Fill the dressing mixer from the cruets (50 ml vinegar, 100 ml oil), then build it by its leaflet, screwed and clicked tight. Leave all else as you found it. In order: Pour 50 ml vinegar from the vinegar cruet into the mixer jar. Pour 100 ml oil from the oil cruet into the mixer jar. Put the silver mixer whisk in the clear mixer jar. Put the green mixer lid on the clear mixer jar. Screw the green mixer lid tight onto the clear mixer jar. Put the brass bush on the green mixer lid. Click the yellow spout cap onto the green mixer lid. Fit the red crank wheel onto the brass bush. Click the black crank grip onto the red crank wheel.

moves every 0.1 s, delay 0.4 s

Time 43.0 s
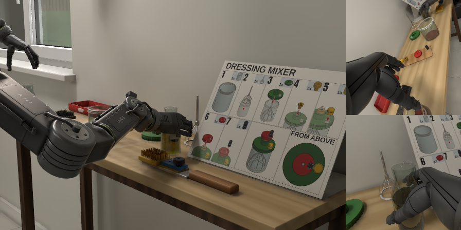C512 R498581581510560579598480503075t513495604i518583605m503584605r490584602l476584588e445565474 L365545661509600499401509505077t513505604i518416606m503416605r489416602l477419589e269510638

Rt500505500i500495500m500495500r500495500l500498501
Rt500499500i500496500m500495500r500495500l500498501
Rt500499500i500495500m500495500r500495500l500499500
Ri500495500m500495500r500495500l500499501
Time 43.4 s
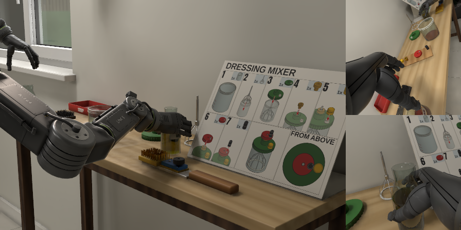C512 R498581581510560579598480503063t513502605i518577605m503578605r490578602l476583588e445565474 L365545661509600499401509505077t513505604i518416606m503416605r489416602l477419589e269510638

Ri500495500m500495500r500495500l500497501
Ri500495500m500495500r500495500l500492503
Ri500495500m500495500r500495500l500488502
Ri500495500m500495500r500495500
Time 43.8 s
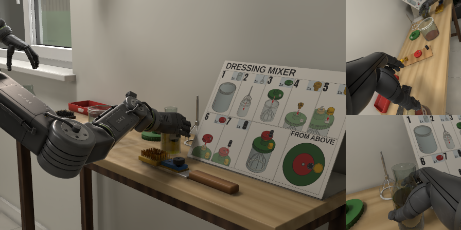C512 R498581581510560579598480503057t513502605i518572605m503571605r490572602l477581589e445565474 L365545661509600499401509505077t513505604i518416606m503416605r489416602l477419589e269510638

Ri500495500m500495500r500495500l500494500
Ri500495500m500495500r500495500l500494500
Ri500495500m500498500r499500500l500494500
Ri500494500m500501500r500501500l500494500
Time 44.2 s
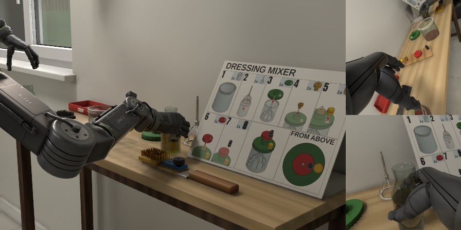C512 R498581581510560579598480503050t513502604i518565605m504565605r490565602l477571592e445565474 L365545661509600499401509505077t513505604i518416606m503416605r489416602l477419589e269510638

Rt500510500i500496499m500498499r500498500l500493500
Rt501528498i500489497m500492498r501496499
Rt503542491i499481493m500488496r500494499
Rt503543489i499479493m500488496r500493498l501497500
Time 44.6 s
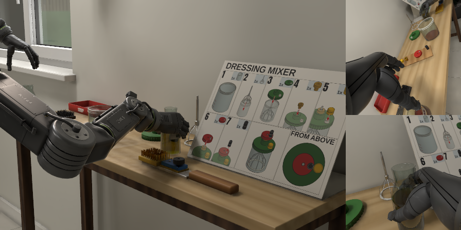C512 R498581581510560579598480503047t513501604i518560606m504562606r489563602l476564591e445565474 L365545661509600499401509505077t513505604i518416606m503416605r489416602l477419589e269510638

Rt502543487i499477492m500485495
Rr501492498l502496500
Rt501540488m501484495
Rm501485495
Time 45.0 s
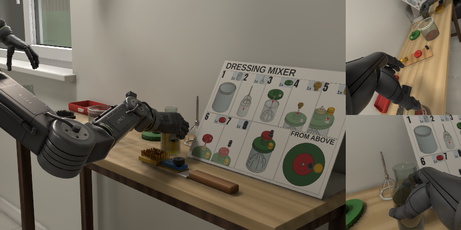C512 R498581581510560579598480503039t514508604i518558605m503561605r489563602l476559592e445565474 L365545661509600499401509505077t513505604i518416606m503416605r489416602l477419589e269510638

hold
R499498500
R499491500
R497483501500499500500
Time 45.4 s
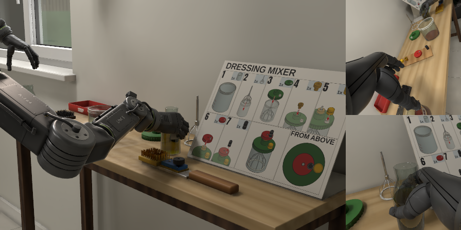C512 R498581581510560579598479503038t515508604i518558604m504560605r489562602l476559592e445565474 L365545661509600499401509505077t513505604i518416606m503416605r489416602l477419589e269510638

R490472506499495497500t500541488
R481466512497491495500
R471463519494486491500
R465465524493483489500
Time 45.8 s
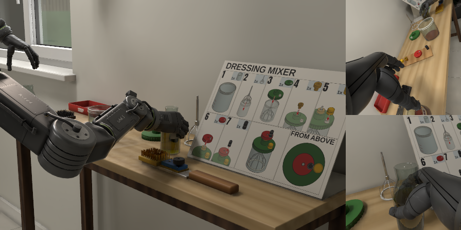C512 R498580581510560579598480503038t515508604i517558604m503560605r489562602l476559592e445565474 L366545661509600499401509505077t513505604i518416606m503416605r489416602l477419589e269510638

R461475527493482488500t499541488l503496499
R460486528493481489500
R461494528493481489500e508495517
R463498526493482489500e508494518
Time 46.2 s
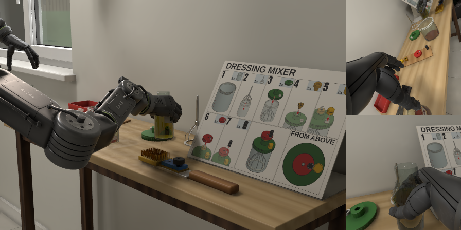C512 R491569586505563577595473516038t515508604i517558604m503560605r489562602l476559592e448560475 L365545661509600499401509505077t513505604i518416606m503416605r489416602l477419589e269510638

R465500524493484489500t498541488l502497500
R469502521493485488500
R476503515493489486500
R484503509493493484500
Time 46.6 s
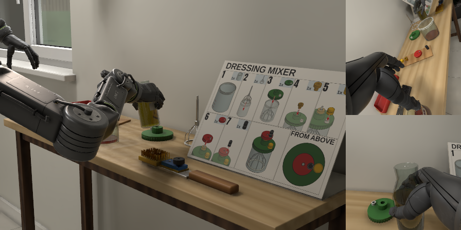C512 R477565596498570572585463538038t515508604i517558604m503560605r489562602l476559592e451558480 L365545661509600499401509505077t513505604i518416606m503416605r489416602l477419589e269510638

R490502504493497483500
R494501502493499482500
R494502501494499481500i499479493l503497499
R494503500494500481500
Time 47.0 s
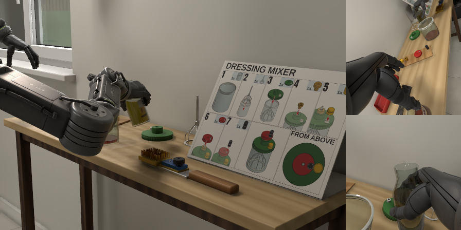C512 R467566603498576565571455555038t514508604i517557604m503560605r489562602l476559592e453557486 L365545661509600499401509505077t513505604i518416606m503416605r489416602l477419589e269510638

R494502500494500481500
R494501500494500482500
R495498500494500482500e502498507
R495497500494500482500
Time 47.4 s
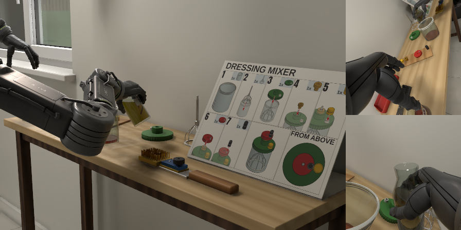C512 R466567604514579559558445560038t514508604i517557604m503560605r489562602l476559592e453558489 L365545661509600499401509505077t513505604i518416606m503416605r489416602l477419589e269510638

R496496500495500485500t498541488
R497496500496500489500
hold
R499498499499500497500
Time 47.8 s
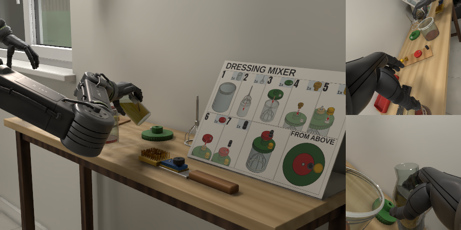C512 R465568604532578553545438564038t514508604i516558604m503560605r489562602l476559592e453559491 L365545661509600499401509505077t513505604i518416606m503416605r489416602l477419589e269510638

hold
hold
hold
R500501499499500496500t497541488i501479493
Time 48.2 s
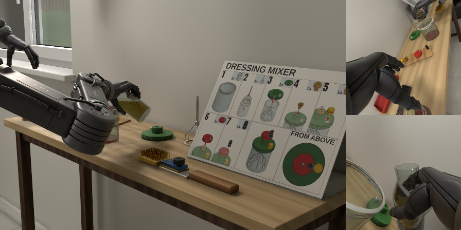C512 R464567604542576550537436567038t514508604i516558604m503560605r489562602l476559592e453559493 L365545661509600499401509505077t513505604i518416606m503416605r489416602l477419589e269510638

R501502500497500493500
R501503500496500490500
R501502499496500489500t504545486i499476492m500484495r501494499l501499500
R500501498497500489500
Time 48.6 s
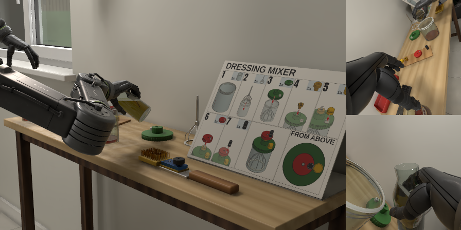C512 R464567604542576550537435567038t514508604i516557604m503560605r489562602l476559592e453559493 L365545661509600499401509505077t513505604i518416606m503416605r489416602l477419589e269510638

R500499498497500490500
R499498498497500490500t503546485m501483495r500494499
R499497499497500490500
R499497499497500492500
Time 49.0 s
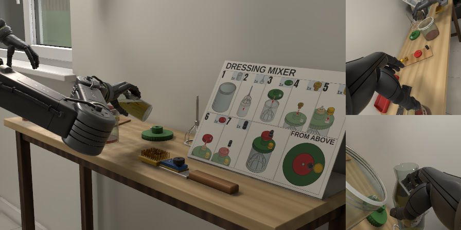C512 R465568605551572547529434570036t513507604i523553604m503560605r490562602l476560592e453560494 L365545661509600499401509505077t513505604i518416606m503416605r489416602l477419589e269510638

R500497499498500494500
R500498499498500495500
R500498499499500496500
R499498499499500496500
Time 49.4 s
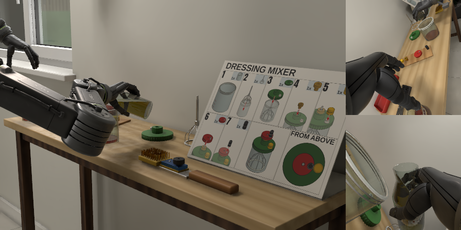C512 R465568604560567544520434572035t513507604i526551604m504559606r490562602l477560592e453560494 L365545661509600499401509505077t513505604i518416606m503416605r489416602l477419589e269510638

R499498498499500497500
R499498498499500497500
R499498498499500497500
R499498499499500496500
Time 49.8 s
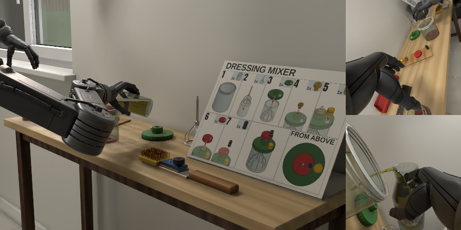C512 R466567604563564543517434573035t513507604i526551604m504559606r490562602l477560592e453560494 L365545661509600499401509505077t513505604i518416606m503416605r489416602l477419589e269510638

R499498499499500496500
R499497499498500496500
hold
R500497499499500497500
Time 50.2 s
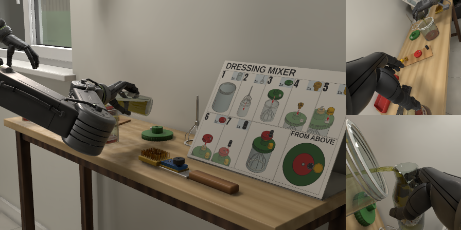C512 R465567604565562543515434574035t513507604i526551604m504559606r490562602l477560592e453560495 L365545661509600499401509505077t513505604i518416606m503416605r489416602l477419589e269510638

R500498499499500497500
R500498499499500497500
R499498498499500497500
R499498498499500497500
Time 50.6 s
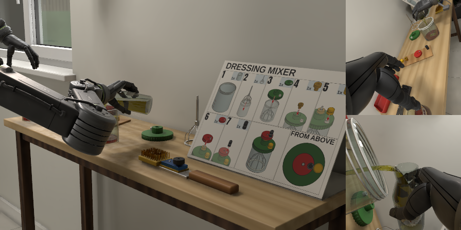C512 R465567604568561542512435575035t513507604i526551604m504559606r490562602l477560592e453560495 L365545661509600499401509505077t513505604i518416606m503416605r489416602l477419589e269510638

R499498498499500497500
R499498499499500497500
hold
hold
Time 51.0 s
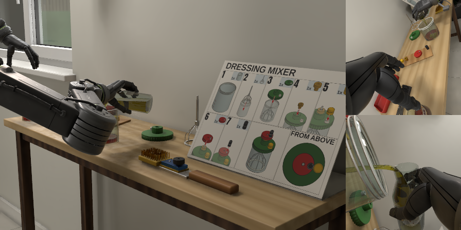C512 R465566604570558541509436576035t513507604i526551604m504559606r490562602l477560592e453560495 L365545661509600499401509505077t513505604i518416606m503416605r489416602l477419589e269510638

R499499499500500499500
hold
hold
hold
